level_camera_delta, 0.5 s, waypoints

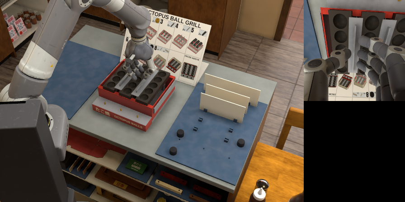R -53 1112 1244, 3 100 0, -88 3 48, 12, tips 0 -19 176, 30 17 178, 0 16 178, -30 17 178. Base. Camera 2146, -1 72 70, 100 1 0

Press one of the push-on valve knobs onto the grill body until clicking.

R500479499500500500501t500500500i500499500m500499500r500500500
